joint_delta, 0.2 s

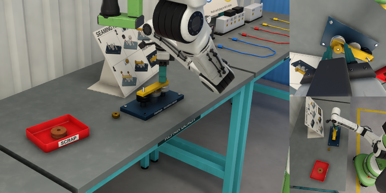R joints -67 -45 105 106 47 -112 141, 514 -467 101, 0 0 -100, -29 96 0, 40. Torso joints 483. Base. Camera 28 1107 797, 30 -85 -43, -94 -34 1

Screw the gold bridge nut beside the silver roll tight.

R526452440507551543246500 B500500500
